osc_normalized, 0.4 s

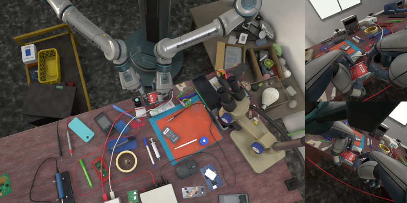R 532 149 22, -13 19 -97, 82 57 0, 0, tips 32 78 94, 29 110 115, 5 29 74, -8 26 69, -19 28 64. L 545 225 17, 22 -23 -95, -83 -55 -6, 22, tips 16 -20 105, 17 -77 105, 6 -37 86, -9 -31 78, -19 -32 71. Camera 860 341 1011, -27 -11 -96, -32 95 -2

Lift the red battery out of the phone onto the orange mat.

[0.001, -0.001, -0.019, 0.000, 0.000, 0.000, 1.00, 0.000, 0.000, 0.000, 0.000, 0.000, 0.000, 0.000, 0.000, 0.000, 0.000, 0.000, 0.000, 0.000, 0.000, 0.000, 0.000, -0.001, -0.005, 0.000, 0.000, 0.000, 0.53, 0.000, 0.000, 0.000, 0.000, 0.000, 0.000, 0.000, 0.000, 0.000, 0.000, 0.000, 0.000, 0.000, 0.000, 0.000]
